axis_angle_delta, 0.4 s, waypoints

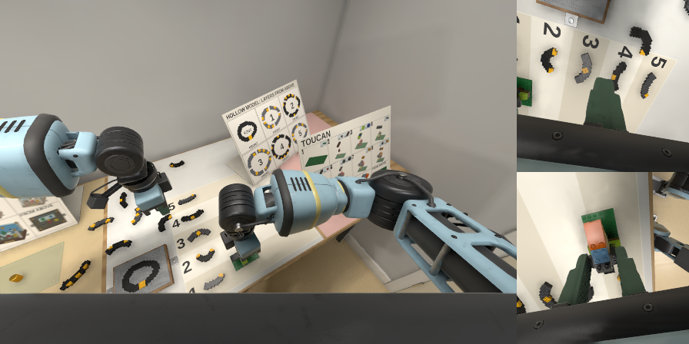R 327 42 80, -1 1 -100, -87 -49 0, 30. L 398 253 162, 1 1 -100, 85 52 1, 0. Base. Head 0 48. Camera 145 0 593, 67 0 -74, 0 -100 0

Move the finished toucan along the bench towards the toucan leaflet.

right position: 0.0 0.0 -0.1; rotation: 0.75 -0.62 0.24 0.1; gripper: 0.0
left position: 0.0 0.0 0.0
base: 0.0 0.0 0.0
